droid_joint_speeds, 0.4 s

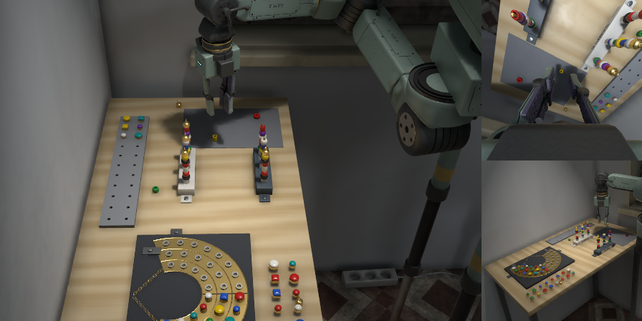R joints 78 103 -75 105 -72 101 93, 650 -186 922, -1 1 -100, 89 45 0, 27. Torso joints 581. Camera 652 953 1731, -4 -76 -65, -100 3 2

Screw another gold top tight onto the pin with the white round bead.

[-0.07, -0.04, -0.20, -0.42, -0.16, -0.07, -1.10, 0.78, 0.001]
